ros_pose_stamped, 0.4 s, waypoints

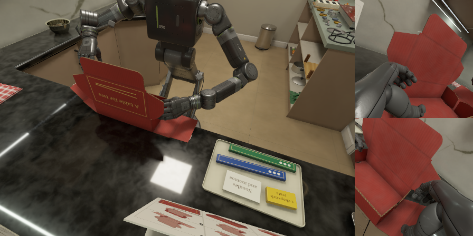R 466 -179 148, 9 19 -98, 94 32 15, 64, tips 15 10 124, 21 86 125, 4 91 125, -12 91 121, -27 90 109. L 510 133 89, 10 -95 -29, -95 0 -32, 51, tips 15 -14 125, 21 -79 126, 4 -80 125, -13 -80 122, -28 -82 109. Base. Camera 1055 417 621, -67 -23 -71, -37 93 4
right_pose: {position: {x: 0.4664, y: -0.1790, z: 0.1477}, orientation: {x: -0.574, y: -0.812, z: -0.105, w: 0.017}}
right_gripper: {position: 0.0636}
right_thumb: {thumb_x: 0.0155, thumb_y: 0.0097, thumb_z: 0.1244}
right_index: {index_x: 0.0208, index_y: 0.0856, index_z: 0.1252}
right_middle: {middle_x: 0.0045, middle_y: 0.0910, middle_z: 0.1250}
right_ring: {ring_x: -0.0123, ring_y: 0.0908, ring_z: 0.1212}
right_little: {little_x: -0.0272, little_y: 0.0896, little_z: 0.1090}
left_pose: {position: {x: 0.5104, y: 0.1330, z: 0.0890}, orientation: {x: 0.496, y: -0.632, z: 0.503, w: 0.318}}
left_gripper: {position: 0.0508}
left_thumb: {thumb_x: 0.0152, thumb_y: -0.0136, thumb_z: 0.1245}
left_index: {index_x: 0.0212, index_y: -0.0793, index_z: 0.1255}
left_middle: {middle_x: 0.0039, middle_y: -0.0796, middle_z: 0.1252}
left_ring: {ring_x: -0.0127, ring_y: -0.0797, ring_z: 0.1216}
left_little: {little_x: -0.0277, little_y: -0.0819, little_z: 0.1089}
base: {forward: 0.0000, left: 0.0000, turn_left: 0.000}

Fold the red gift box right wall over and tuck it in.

right_pose: {position: {x: 0.4509, y: -0.2670, z: 0.1261}, orientation: {x: -0.451, y: -0.888, z: -0.087, w: -0.029}}
right_gripper: {position: 0.0715}
right_thumb: {thumb_x: 0.0154, thumb_y: 0.0035, thumb_z: 0.1243}
right_index: {index_x: 0.0211, index_y: 0.0903, index_z: 0.1251}
right_middle: {middle_x: 0.0045, middle_y: 0.0905, middle_z: 0.1250}
right_ring: {ring_x: -0.0122, ring_y: 0.0905, ring_z: 0.1212}
right_little: {little_x: -0.0280, little_y: 0.0932, little_z: 0.1075}
left_pose: {position: {x: 0.5098, y: 0.1315, z: 0.0812}, orientation: {x: 0.498, y: -0.631, z: 0.499, w: 0.323}}
left_gripper: {position: 0.0538}
left_thumb: {thumb_x: 0.0104, thumb_y: -0.0106, thumb_z: 0.1242}
left_index: {index_x: 0.0212, index_y: -0.0791, index_z: 0.1255}
left_middle: {middle_x: 0.0039, middle_y: -0.0797, middle_z: 0.1252}
left_ring: {ring_x: -0.0163, ring_y: -0.0782, ring_z: 0.1216}
left_little: {little_x: -0.0258, little_y: -0.0819, little_z: 0.1098}
